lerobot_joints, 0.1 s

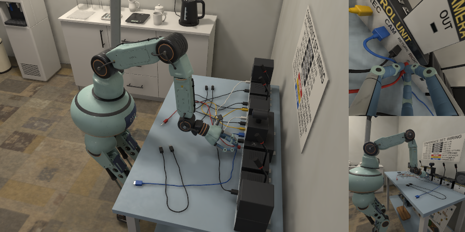R joints 15 53 113 -17 -61 69, 615 -108 50, 92 2 -39, 18 -90 40, 4, tips 0 -14 146, 3 1 142, -10 7 146. Torso joints 286. Base. Camera 596 -1158 1027, -20 76 -62, 97 25 0
{"j1.pos": 14.7, "j2.pos": 53.0, "j3.pos": 113.1, "j4.pos": -17.3, "j5.pos": -60.8, "j6.pos": 68.6, "grip.pos": 3, "thumb_x.pos": 0.0, "thumb_y.pos": -14.4, "thumb_z.pos": 145.7, "index_x.pos": 2.8, "index_y.pos": 0.9, "index_z.pos": 142.2, "middle_x.pos": -9.8, "middle_y.pos": 7.5, "middle_z.pos": 145.7, "t1.pos": 285.5, "forward.pos": 0.0, "left.pos": 0.0, "turn_left.pos": 0.0}

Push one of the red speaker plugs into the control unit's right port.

{"j1.pos": 14.4, "j2.pos": 53.6, "j3.pos": 110.9, "j4.pos": -17.2, "j5.pos": -59.4, "j6.pos": 69.0, "grip.pos": 3, "thumb_x.pos": 0.0, "thumb_y.pos": 2.3, "thumb_z.pos": 136.9, "index_x.pos": -12.0, "index_y.pos": -7.0, "index_z.pos": 131.3, "middle_x.pos": 11.3, "middle_y.pos": -6.4, "middle_z.pos": 130.7, "t1.pos": 285.6, "forward.pos": 0.1, "left.pos": 0.0, "turn_left.pos": 0.0}
